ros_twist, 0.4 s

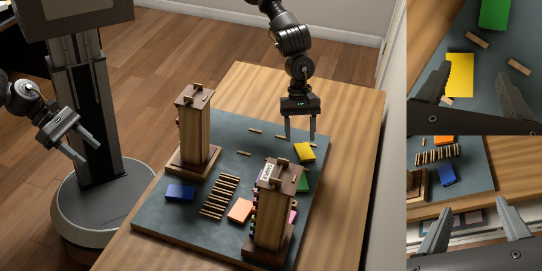R 573 -141 1010, 61 51 -61, 64 -77 0, 56. L 706 451 921, 39 -13 -91, -51 -86 -9, 59. Base. Camera 1441 -274 1756, -67 36 -64, 48 88 0

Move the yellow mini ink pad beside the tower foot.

right_twist: {linear: {x: 0.000, y: 0.000, z: 0.000}, angular: {x: 0.00, y: 0.00, z: 0.00}}
right_gripper: {position: 0.056}
left_twist: {linear: {x: 0.001, y: 0.059, z: -0.079}, angular: {x: -0.18, y: 0.05, z: 0.39}}
left_gripper: {position: 0.059}
cmd_vel: {linear: {x: 0.000, y: 0.000}, angular: {z: 0.000}}
